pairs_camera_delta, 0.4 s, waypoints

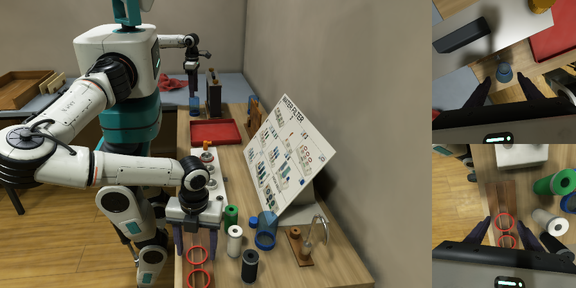R -52 284 722, 0 86 52, 99 8 -12, 76. L -117 -275 1442, 0 85 52, -15 52 -84, 76. Base. Camera 648, 0 -85 -52

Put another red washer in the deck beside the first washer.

R: position x=+0 y=+2 z=+1 rotation rx=+0.0 ry=+0.0 rz=-0.1 grip=-24 | L: position x=+0 y=+0 z=+0 | base forward=+0 left=+0 turn_left=+0.0
